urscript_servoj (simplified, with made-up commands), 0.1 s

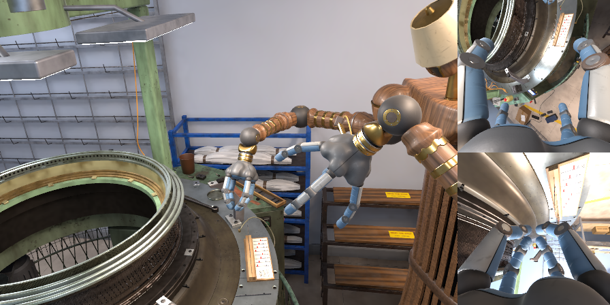R joints 64 84 -85 111 90 -60 -61, 729 -216 190, 36 48 -80, -37 86 35, 20, tips 0 -19 179, 20 0 179, 0 20 179, -20 0 179. L joints 68 92 -45 119 -75 88 -78, 602 255 510, 48 -43 -76, -70 -71 -4, 195, tips 0 110 179, 110 0 179, 0 -110 179, -110 0 179. Torso joints 542. Camera 906 1032 996, -12 -90 -41, -98 17 -7
right: servoj([1.1175, 1.4644, -1.4913, 1.9460, 1.5705, -1.0446, -1.0681])
right: rq_move(229)
right: set_thumb([0.000, -0.019, 0.179])
right: set_index([0.020, 0.000, 0.179])
right: set_middle([0.000, 0.020, 0.179])
right: set_ring([-0.020, 0.000, 0.179])
left: servoj([1.1805, 1.6090, -0.7877, 2.0846, -1.3111, 1.5381, -1.3546])
left: rq_move(0)
left: set_thumb([0.000, 0.110, 0.179])
left: set_index([0.110, 0.000, 0.179])
left: set_middle([0.000, -0.110, 0.179])
left: set_ring([-0.110, 0.000, 0.179])
set_torso([0.542])

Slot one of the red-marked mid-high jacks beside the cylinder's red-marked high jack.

right: servoj([1.1066, 1.4741, -1.4821, 1.8923, 1.7031, -1.1463, -1.2622])
right: set_index([0.019, 0.000, 0.179])
left: servoj([1.1802, 1.6102, -0.7869, 2.0832, -1.3099, 1.5388, -1.3548])
